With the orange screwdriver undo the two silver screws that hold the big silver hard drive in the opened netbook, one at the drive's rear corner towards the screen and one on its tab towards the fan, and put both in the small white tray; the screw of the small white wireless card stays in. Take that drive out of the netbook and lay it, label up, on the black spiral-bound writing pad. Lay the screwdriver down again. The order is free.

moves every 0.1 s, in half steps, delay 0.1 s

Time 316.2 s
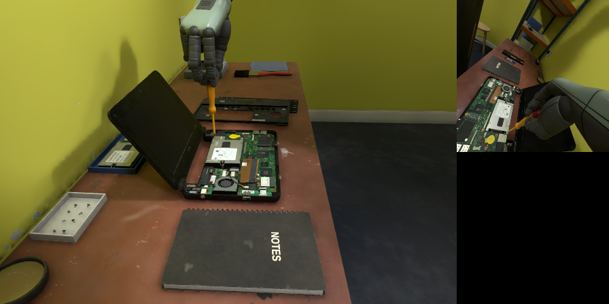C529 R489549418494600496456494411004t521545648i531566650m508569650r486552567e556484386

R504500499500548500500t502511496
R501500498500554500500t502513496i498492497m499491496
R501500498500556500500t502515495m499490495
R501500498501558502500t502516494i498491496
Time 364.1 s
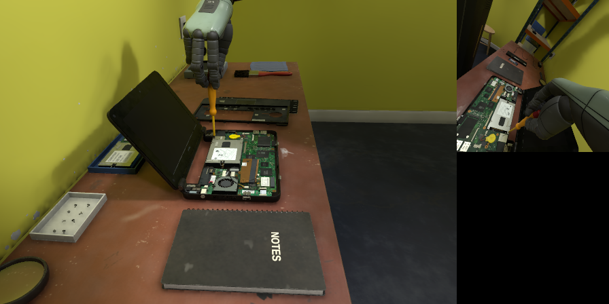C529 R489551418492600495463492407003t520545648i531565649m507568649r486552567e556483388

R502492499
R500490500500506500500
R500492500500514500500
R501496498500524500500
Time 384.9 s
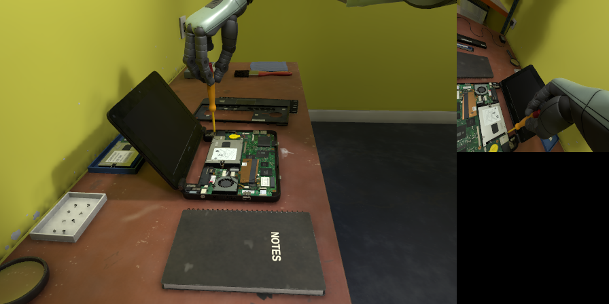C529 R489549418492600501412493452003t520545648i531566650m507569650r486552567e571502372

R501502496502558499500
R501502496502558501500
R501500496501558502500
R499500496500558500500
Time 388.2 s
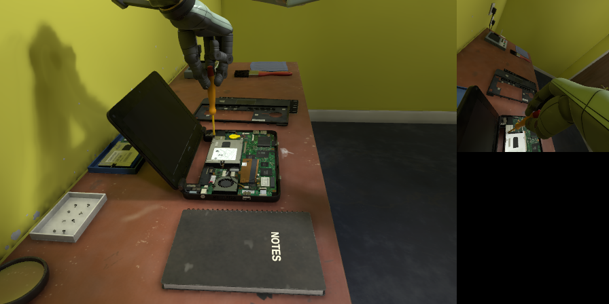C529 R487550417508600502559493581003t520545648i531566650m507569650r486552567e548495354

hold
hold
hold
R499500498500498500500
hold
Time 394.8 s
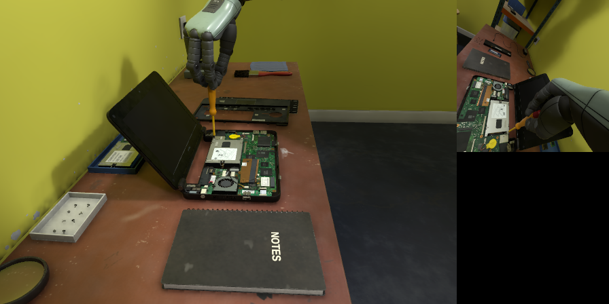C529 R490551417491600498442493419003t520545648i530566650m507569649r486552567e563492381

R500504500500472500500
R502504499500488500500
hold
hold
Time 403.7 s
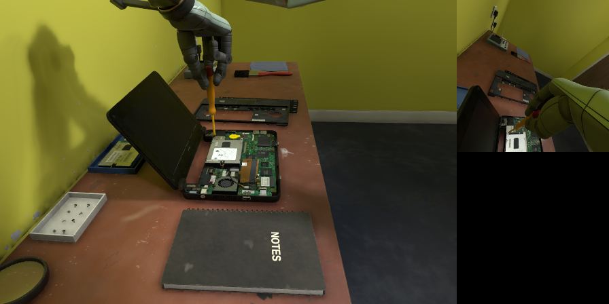C529 R487550417508600504557492582004t520545648i531566650m508569650r486552567e548496354

R499500498
hold
hold
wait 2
R500498500500502500500
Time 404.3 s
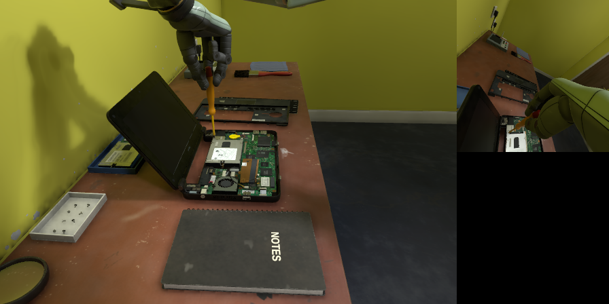C529 R487550417508600504557492582004t520545648i531566650m508569650r486552567e548496354

hold
R500500500500502500500
R500500500
hold
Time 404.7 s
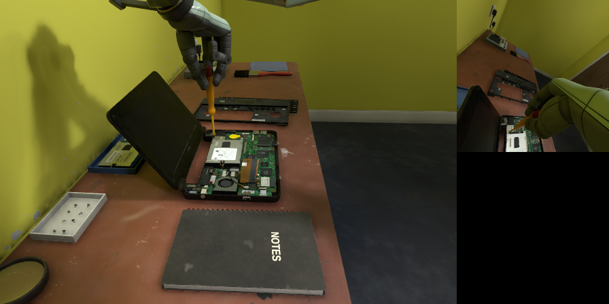C529 R487550417508600504558492581004t520545648i531566650m508569650r486552567e547495354

hold
hold
R501500502500502500500
hold
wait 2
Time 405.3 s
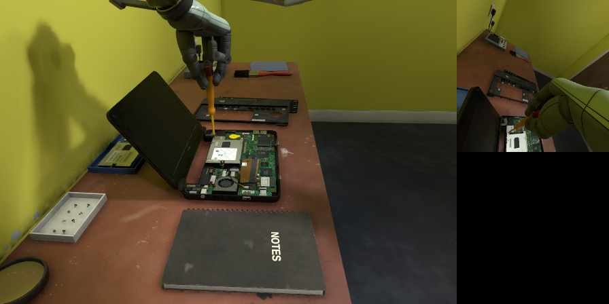C529 R487550417508600504559492580004t520545648i531566650m508569650r486552567e547495354

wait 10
R501498498
hold
hold
hold
hold
hold
hold
R500500500
hold
hold
hold
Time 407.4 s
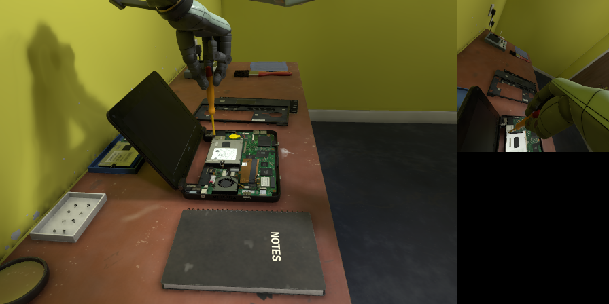C529 R487550417508600504559492580004t520545648i531566650m508569650r486552567e547495354

hold
hold
hold
hold
R500500500500498500500
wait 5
R501500502500502500500
hold
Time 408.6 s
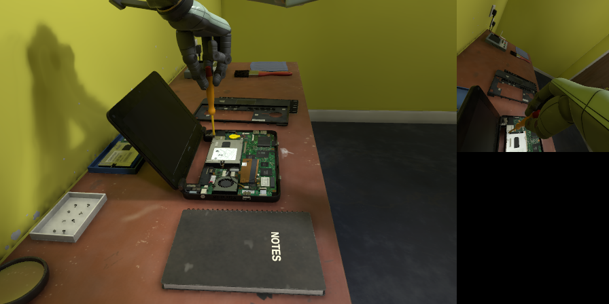C529 R487550417508600504558492581004t520545648i531566650m508569650r486552567e547495354

hold
hold
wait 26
R501498498
hold
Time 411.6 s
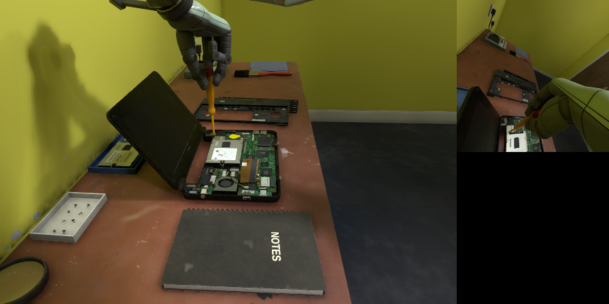C529 R487550417508600504559492580004t520545648i531566650m508569650r486552567e547495354

R500500500
hold
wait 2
R500502500t502511496i498493497m500493497
R500506500
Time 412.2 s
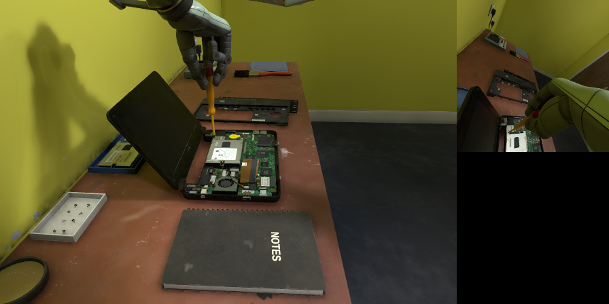C529 R487550417508600504559492580004t520545648i531566650m508569650r486552567e547495354

hold
Rt503512496
Rt503514496i498492497m500492497
Rt503516495i498491497m500491497
Rt503517494i498491496m500491496
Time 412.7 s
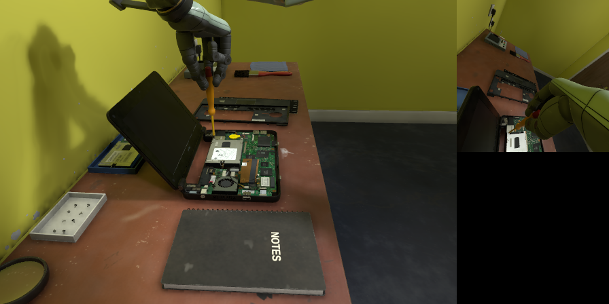C529 R487551417508600504559492580004t520545648i531566650m508569650r486552567e547495354

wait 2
R502500499
R502496499
hold
Rt502510497i497493498m500493497
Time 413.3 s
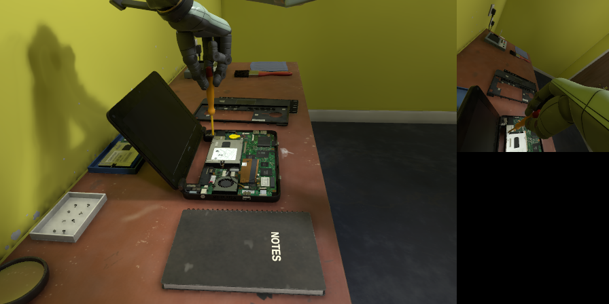C529 R487550417508600504559492580003t520545648i531566649m508569650r486552567e547495354

hold
hold
Rm500494498
hold
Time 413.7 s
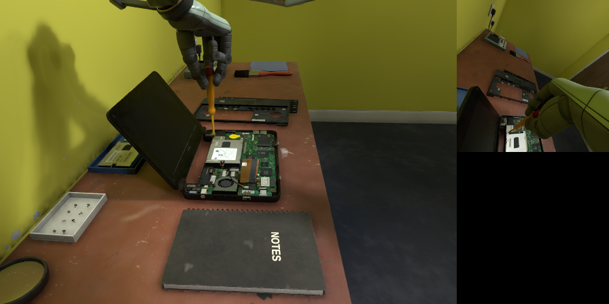C529 R487550417508600504559492580004t520545648i530566650m508569650r486552567e547495354

hold
R500498500500502500500m500493497
R502500499500504500500
R502500499
hold
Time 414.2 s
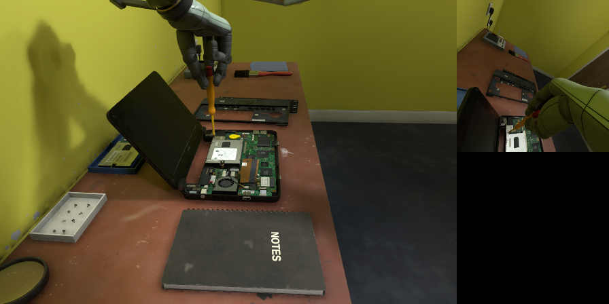C529 R487550417508600504560492579004t520545648i530566650m508569650r486552567e546495354

hold
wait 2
R500500500500502500500
hold
R500498500501502502500
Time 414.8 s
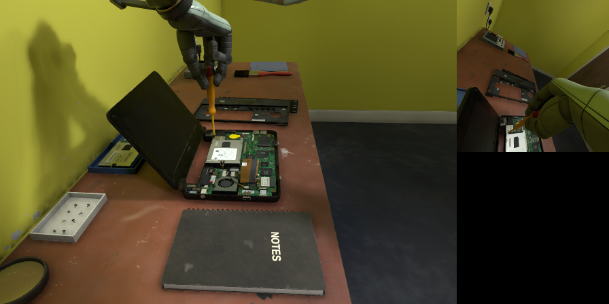C529 R487550417509600503561492579004t520545648i530566650m508569650r486552567e546494354

hold
hold
hold
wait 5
Rt501511497i499493497
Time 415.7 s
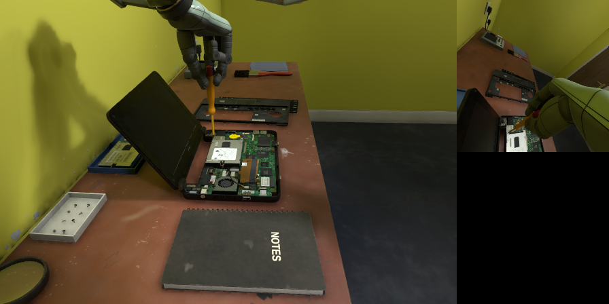C529 R487550417508600504562492578004t520545648i530566650m508569650r486552567e546494354

hold
hold
R502500501
hold
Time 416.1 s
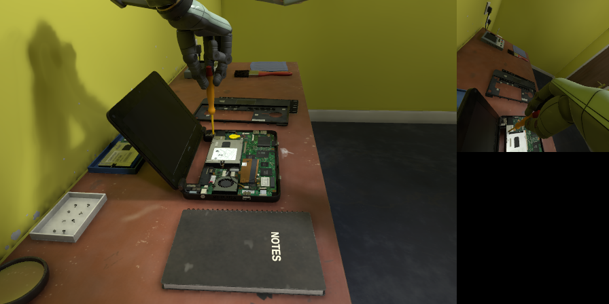C529 R487550417508600504562492578004t520545648i531566650m508569650r486552567e546494354

hold
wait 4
R501500496
R500500494
hold
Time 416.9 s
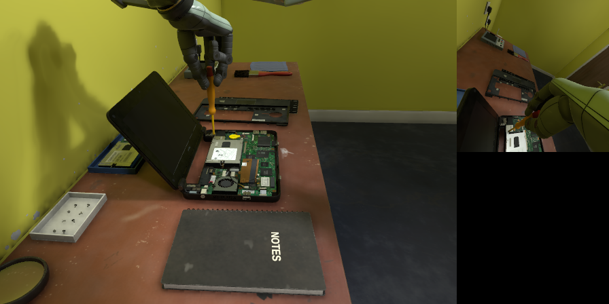C529 R487550416508600504562492578004t520545648i531566650m508569650r486552567e547495354

hold
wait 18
R502500499
hold
hold
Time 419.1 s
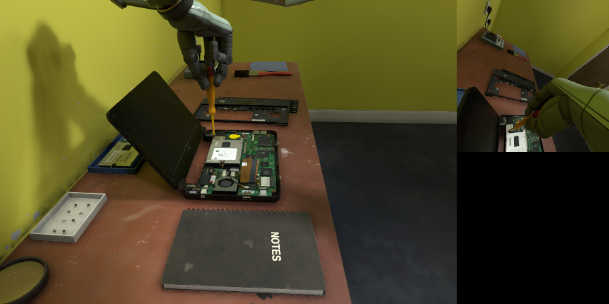C529 R487550416508600504562492578004t520545648i531566650m508569650r486552567e547495354

R500498500
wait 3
R500500500500498500500
hold
hold
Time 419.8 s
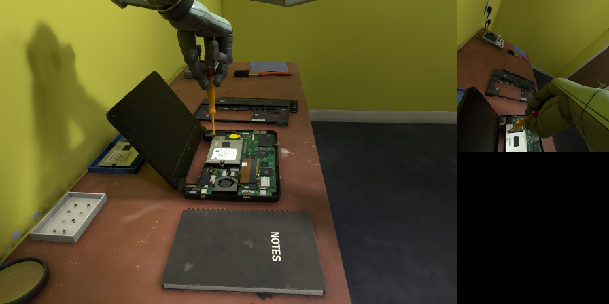C529 R487550416508600504561492579004t520545648i531566650m508569650r486552567e547495354

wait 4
R499498498500498500500
R501498498500496500500
R502500499
hold
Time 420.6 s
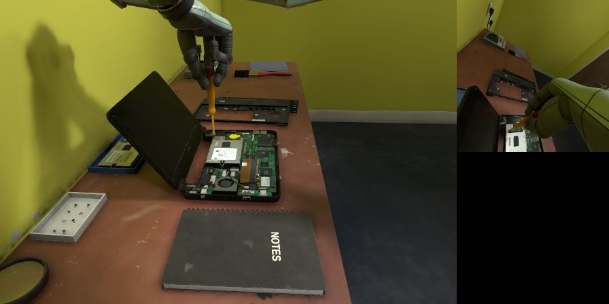C529 R487550416508600504560492580004t520545648i531566650m508569650r486552567e548496353

hold
hold
hold
R500504500
R500506500
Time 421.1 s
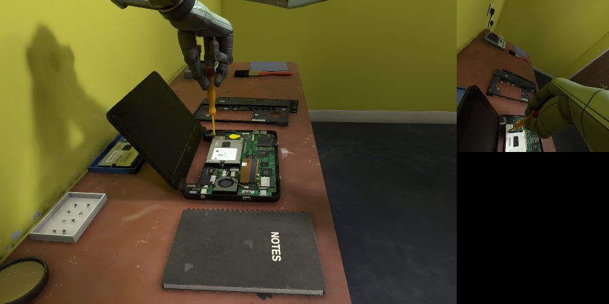C529 R487550416508600504559492580004t520545648i531566650m508569650r486552567e548496353

R500504500
Rt501513495m500492496
Rt501515494i497493497m500491495
Rt502517494i497492497m499490495
Rm499491496
hold
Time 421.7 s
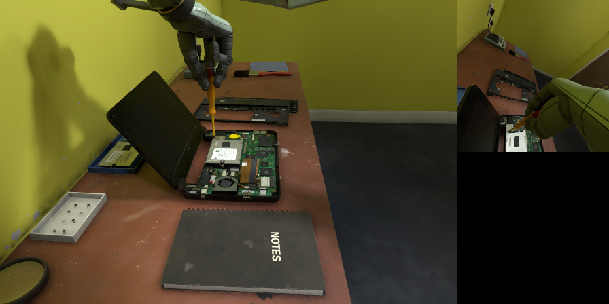C529 R487551416508600504560492580004t520545648i531566650m508569649r486552567e548496354

R502504499500498500500m500490496
R501504498499486498500
R501502498498472499500
R503504497498456501500
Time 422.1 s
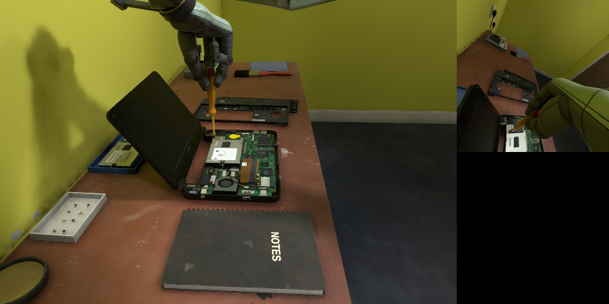C529 R487551416508600504556492583003t520545648i531567650m507569649r486552567e549497353

R505504497500442500500
R507504496500436500500
R508504498500436500500t500516494i498490496
R508504498500436500500
